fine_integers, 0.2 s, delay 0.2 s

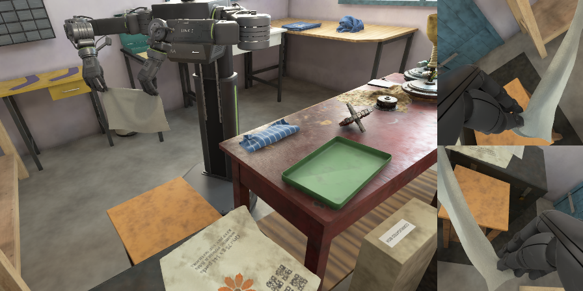R 432 -170 980, -25 -3 -97, 78 59 -22, 0, tips 13 35 106, 19 43 106, 4 43 107, -10 38 102, -24 40 91. L 408 42 980, -24 -3 -97, -90 39 21, 0, tips 12 -32 106, 18 -42 106, 3 -41 105, -10 -38 102, -23 -39 92. Base. Camera 1112 698 1305, -74 -43 -52, -46 88 -7
43182,-16974,97993,-13137,-26124,2043,0,1285,3468,10575,1892,4327,10587,375,4259,10691,-1037,3781,10239,-2361,3966,9133,40777,4227,98041,16123,-24299,-1636,0,1231,-3199,10559,1822,-4214,10551,257,-4089,10538,-1007,-3818,10186,-2347,-3945,9170,0,0,0

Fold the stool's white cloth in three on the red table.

43090,-16950,99024,-13133,-26123,2053,23,1397,5294,9999,1686,3273,10199,373,3625,10356,-1038,3777,10240,-2354,3951,9128,40780,4224,98990,16118,-24292,-1639,0,1345,-4925,9954,1685,-3323,10212,332,-3686,10330,-1008,-3814,10187,-2339,-3943,9171,-2,-12,-5
